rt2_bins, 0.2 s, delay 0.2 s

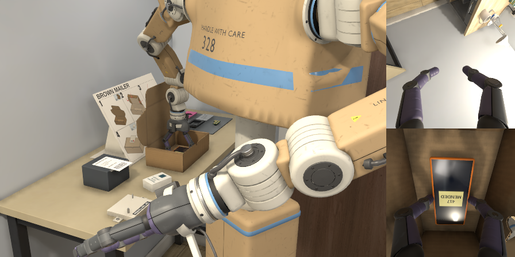R -134 -589 19, 0 0 -100, -52 85 0, 67, tips 0 -41 146, 0 42 146. L 507 262 331, 71 -52 -47, 70 53 48, 47, tips 0 33 146, 0 -32 147. Base. Camera 665 730 666, -52 -79 -33, -83 55 0

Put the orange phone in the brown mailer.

0 128 128 128 128 128 128 118 128 113 130 128 150 131 128 128 128 128 128 128 159 128 128 128 128 128 128 128 128 128
